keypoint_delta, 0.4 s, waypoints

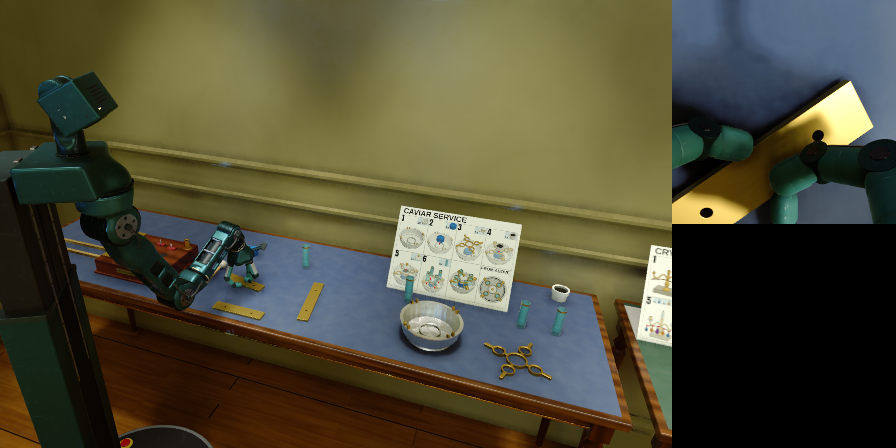R -295 949 1428, 18 98 -11, -2 -11 -99, 22, tips 0 -31 137, 0 0 126, -24 14 137. Base. Camera 956, 1 44 90, 100 -3 0

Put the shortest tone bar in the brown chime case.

R405431530467501506492507540t500516490i500500500m523487483 B500500500
